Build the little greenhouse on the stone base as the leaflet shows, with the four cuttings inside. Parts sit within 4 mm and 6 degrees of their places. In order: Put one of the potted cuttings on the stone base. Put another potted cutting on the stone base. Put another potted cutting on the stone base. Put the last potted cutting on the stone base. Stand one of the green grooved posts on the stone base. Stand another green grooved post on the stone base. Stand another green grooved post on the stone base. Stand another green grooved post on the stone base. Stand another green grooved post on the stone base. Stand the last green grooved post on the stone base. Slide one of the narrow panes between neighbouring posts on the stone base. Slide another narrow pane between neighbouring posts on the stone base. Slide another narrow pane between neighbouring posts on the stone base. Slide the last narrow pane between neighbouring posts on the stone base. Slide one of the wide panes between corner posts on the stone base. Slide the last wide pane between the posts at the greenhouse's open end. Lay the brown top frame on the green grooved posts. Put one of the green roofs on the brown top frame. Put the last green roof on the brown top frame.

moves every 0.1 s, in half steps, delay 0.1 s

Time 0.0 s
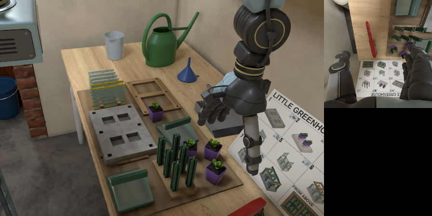C535 R547612377500600500465500594152t500408676i530590678m500590678r470590678e502436375

hold
B495500500
B483500500
B468500500
B455500501
B447500501
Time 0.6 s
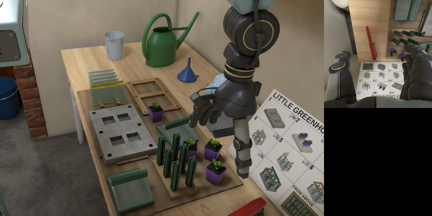C535 R539612374500600500465500594152t500408676i530590678m500590678r470590678e496436373

B444500501
B447500500
B456500500
B469500500
B485500500
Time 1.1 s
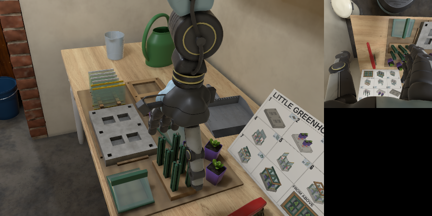C535 R513612364501600500465500594152t500408676i530590678m500590678r470590678e471436363

hold
hold
hold
hold
hold
